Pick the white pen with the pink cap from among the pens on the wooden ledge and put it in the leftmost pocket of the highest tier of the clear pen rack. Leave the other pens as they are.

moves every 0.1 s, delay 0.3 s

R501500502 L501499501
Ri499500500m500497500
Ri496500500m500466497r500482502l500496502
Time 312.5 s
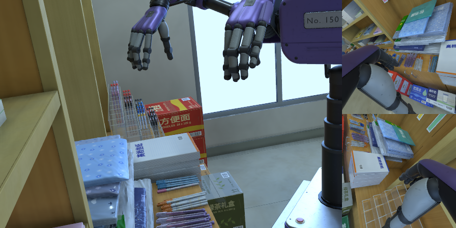C519 R480574667501600500440500420168t526482716i537682718m507683719r478684713l451681680e540511813 L557568554500600500559500581168t526519716i537318718m507317719r478316713l451319680e687518531

Ri493500499m501423474r501428488l503461511
Ri492500499m503407433r503398448l510407492
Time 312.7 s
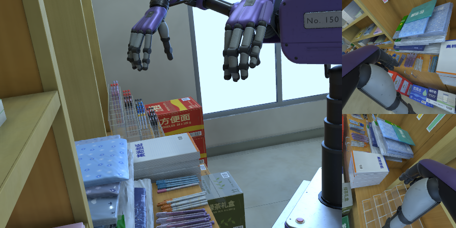C519 R480574667501600500440500420168t526482716i537682718m507682719r478684713l451681680e540511813 L557568554500600500559500581168t526519716i537318718m507317719r478316713l451319680e687518531

Ri494501499m503435426r504416408l513396443
Rm503474449r503463422l509436421
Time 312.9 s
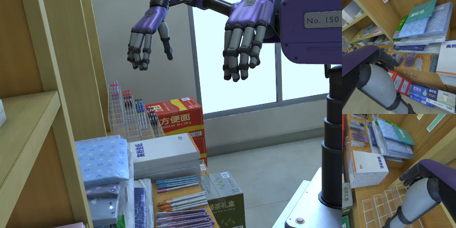C519 R480574667501600500440500420163t526482716i534682718m507659718r478671714l451677682e540511813 L557568554500600500559500581168t526519716i537318718m507317719r478316713l451319680e687518531

Ri499500500r501494460l502484440
Rm501499490l500501478
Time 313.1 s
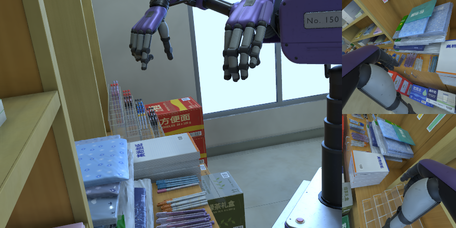C519 R480574667501600500440500420128t526481716i529682717m509588670r479588678l457605683e540511813 L557568554500600500559500581168t526519716i537318718m507317719r478316713l451319680e687518531

Rm500500492r501500497l500503492
Rl501502495
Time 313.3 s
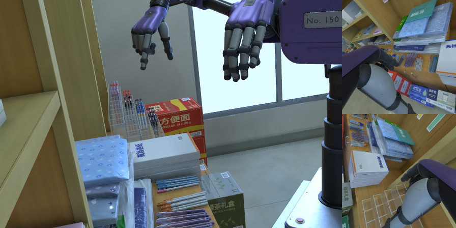C519 R480574667500600500440500420122t526481716i527683717m511576638r482570619l463566614e540511813 L557568554500600500559500581168t526519716i537318718m507317719r478316713l451319680e687518531

Rm500500498l501500497
Rl501500498
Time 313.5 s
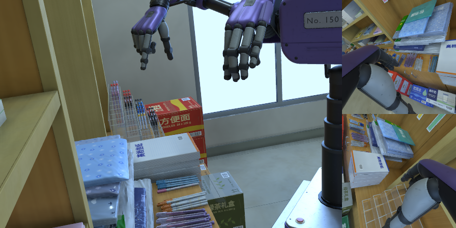C519 R480574667501600500440500420122t526481716i527683717m511576632r482570617l462567608e540511813 L557568554500600500559500581168t526519716i537318718m507317719r478316713l451319680e687518531

Re482512489
Re477522489
